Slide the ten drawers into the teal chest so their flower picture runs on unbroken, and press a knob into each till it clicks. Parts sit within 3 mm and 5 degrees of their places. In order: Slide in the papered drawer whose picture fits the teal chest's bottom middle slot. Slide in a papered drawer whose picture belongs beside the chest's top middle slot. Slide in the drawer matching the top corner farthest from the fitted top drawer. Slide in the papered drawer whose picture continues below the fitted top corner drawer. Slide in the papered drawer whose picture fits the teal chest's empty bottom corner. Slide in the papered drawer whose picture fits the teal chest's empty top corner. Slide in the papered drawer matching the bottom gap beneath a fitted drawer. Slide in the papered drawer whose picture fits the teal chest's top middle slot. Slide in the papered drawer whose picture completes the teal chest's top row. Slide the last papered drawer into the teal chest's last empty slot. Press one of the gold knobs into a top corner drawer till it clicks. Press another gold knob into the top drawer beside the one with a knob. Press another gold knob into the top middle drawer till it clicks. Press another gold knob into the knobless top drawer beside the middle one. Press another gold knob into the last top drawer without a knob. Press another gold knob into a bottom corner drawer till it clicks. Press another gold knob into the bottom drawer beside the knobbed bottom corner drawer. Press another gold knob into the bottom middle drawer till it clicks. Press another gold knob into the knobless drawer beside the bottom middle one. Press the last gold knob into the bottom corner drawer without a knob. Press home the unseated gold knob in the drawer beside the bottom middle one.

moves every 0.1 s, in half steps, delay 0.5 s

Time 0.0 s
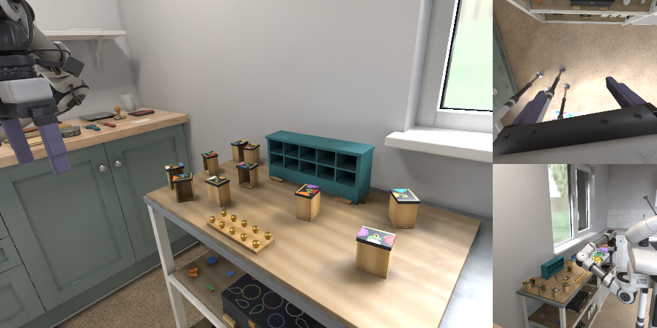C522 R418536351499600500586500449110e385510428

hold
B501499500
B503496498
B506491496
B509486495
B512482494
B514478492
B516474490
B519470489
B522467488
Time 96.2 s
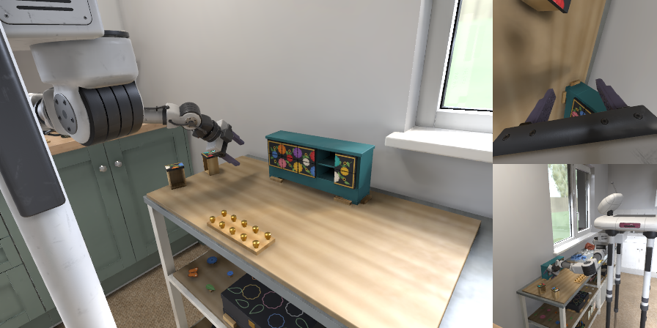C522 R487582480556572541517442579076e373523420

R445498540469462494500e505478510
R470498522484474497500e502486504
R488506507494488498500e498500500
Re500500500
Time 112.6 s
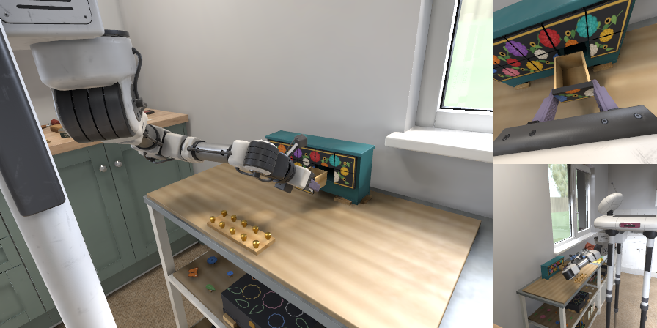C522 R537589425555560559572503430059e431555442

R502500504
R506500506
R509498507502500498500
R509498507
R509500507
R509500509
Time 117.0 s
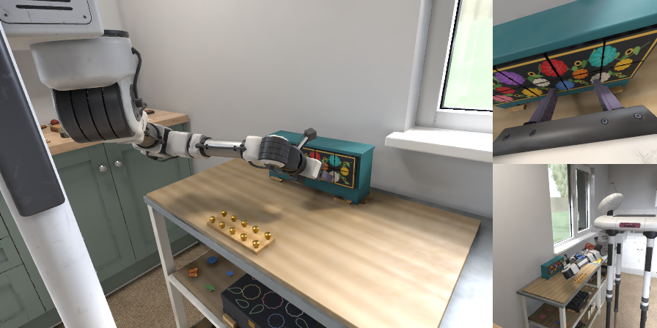C522 R547589438558557558571500429067e432554443

R416522390448500554500e522502502
R409516378444502556500e528514496
R406510370442502556500e534494506
R406506368442500558500e540452523
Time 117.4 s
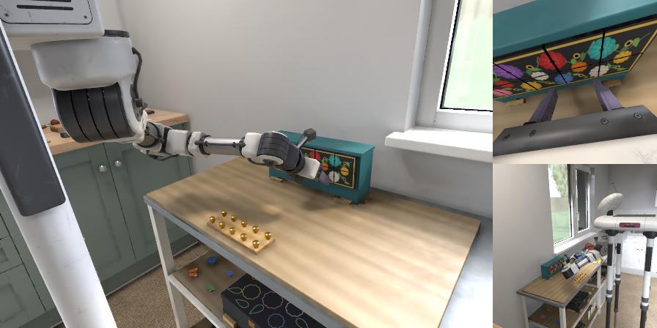C522 R542591433551569551571499430067e432553443

R409498376444500558500e542434527
R420492390448500554500e536442521
R446494422459500541500e527472510
R471500458472498528500e514496501
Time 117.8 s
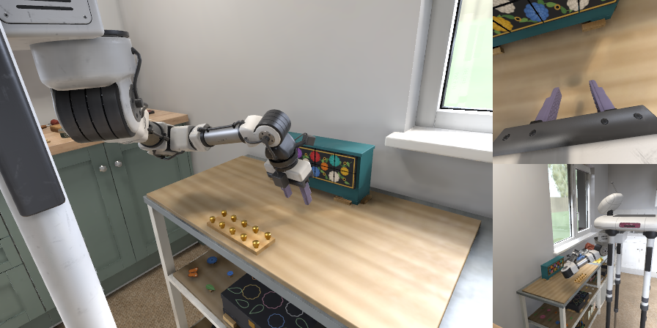C522 R524595408518597517571499429039e437553444

R489502483485498515500e506508498
hold
hold
hold
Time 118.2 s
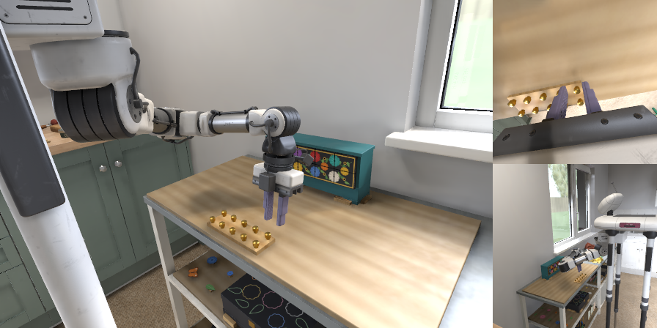C522 R508594387485598485571500429028e443543448

R498514504
R496528506
R496530506
R498526504
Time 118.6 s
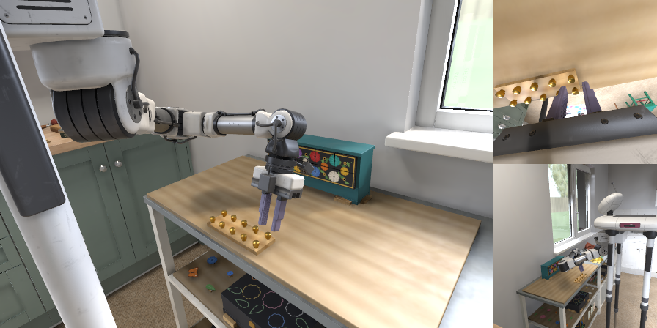C522 R506594384476594476571500430028e445543448

R500516500
R500508500500502500472
hold
R500502500500500500500
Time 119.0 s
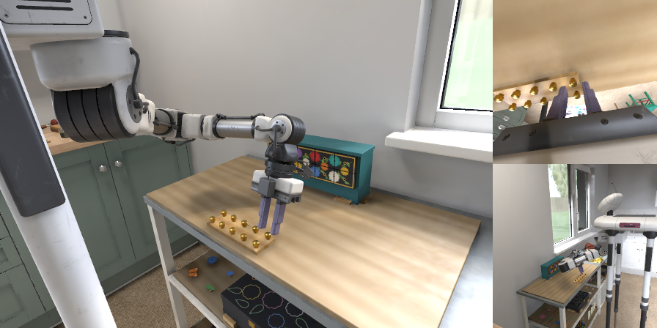C522 R506598384476594476571500430028e444544447

hold
hold
hold
R500498500
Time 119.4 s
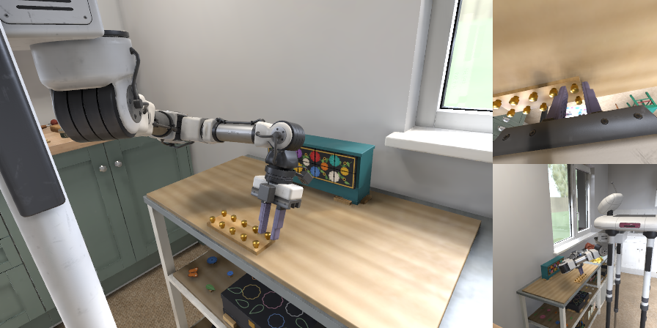C522 R506601385476594476571500429028e443546447

R500488500
R502476500502500498500
R512474505508500493500
R527478514515500485500
R557476534530500470500
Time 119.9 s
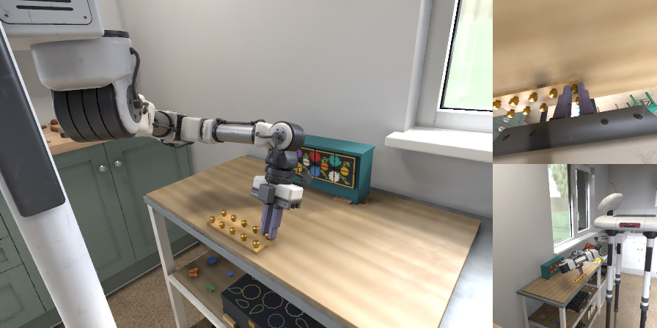C522 R506601385476594476571500429013e443546447

R582474552543500457500
R591472562552500448500e529450510
R589472564554500446500e525452508
R585468564556500444500e521462507
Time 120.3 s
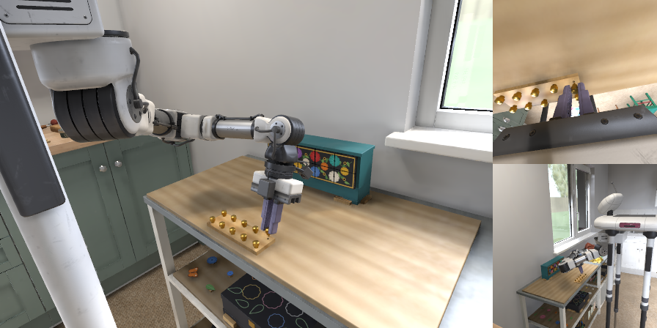C522 R507596385479596479571500430013e445543448

R581466564556500444500e522470502
R581462560556500444500e526476502
R581458560556500444500e534482498
R580456558556500446500e538488497
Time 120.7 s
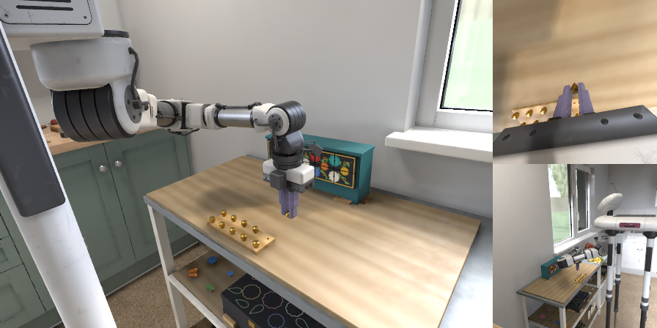C522 R524591396510599511571500430013e451534450

R578456554552500448500e544492493
R561466540539502461500e534496494
R538480525524502476500e522498494
R517490515513500487500
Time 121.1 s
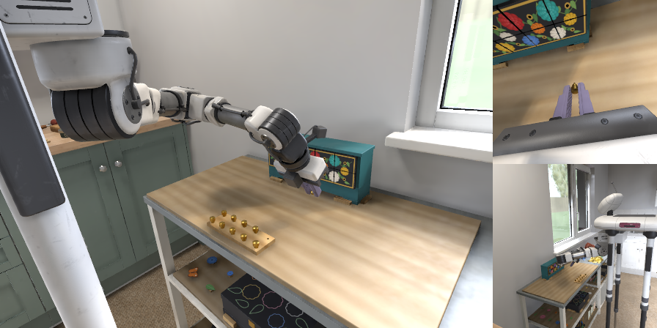C522 R539585408542580543571500430013e455529450

hold
hold
R500502500
hold
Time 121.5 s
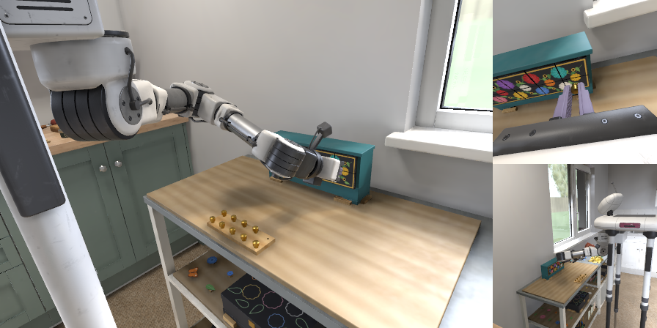C522 R556576419565538565571500429013e464527448

hold
R502500502
R504500506
R507500508498498500500
R506500506
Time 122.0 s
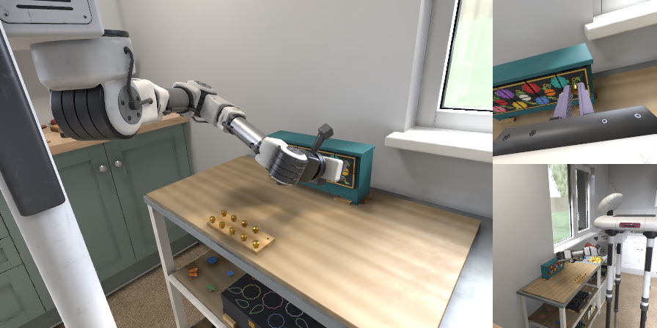C522 R557575421567533567571500429013e464527448

R504500504
R504500506
R504500506
R504500506
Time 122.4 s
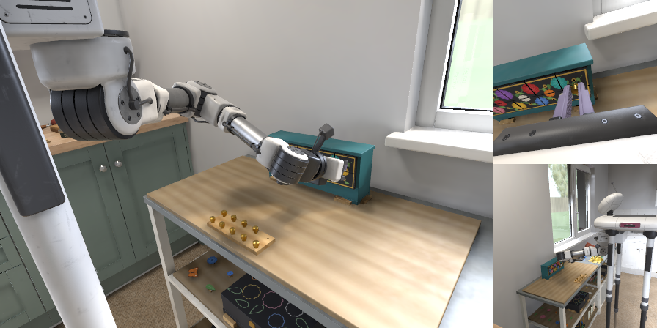C522 R558575422566534567571500430013e464528448

R506500506
R507500508
R509500507
R509500507
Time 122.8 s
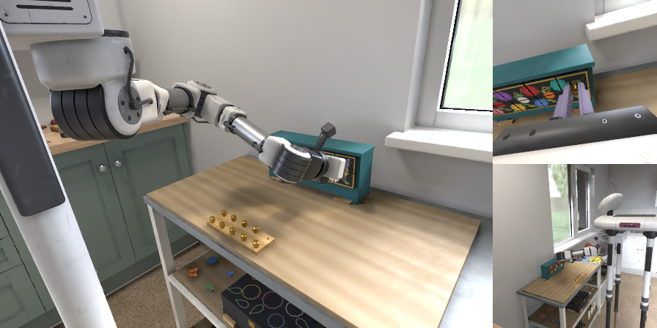C522 R559575423566534567572499430013e464528448

R509500507
hold
hold
R504500504e502490502
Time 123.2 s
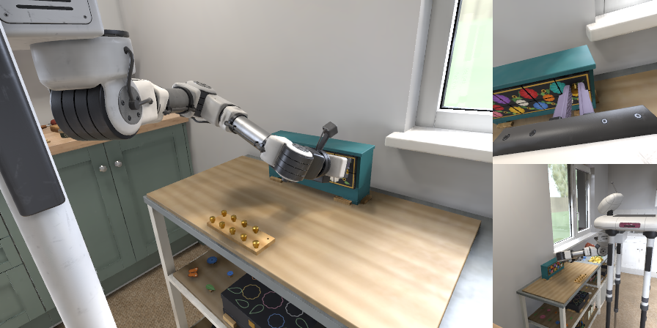C522 R560575424566534567571500430013e464528448

R500500500500500500515
hold
hold
hold
hold
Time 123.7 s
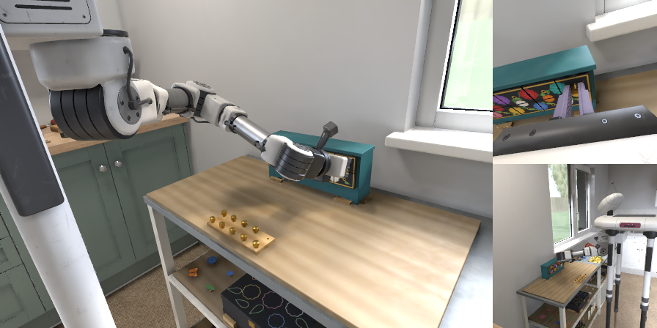C522 R560575424566534567571499430013e464527448

hold
R498500498
R489502489
R474506476494500506500
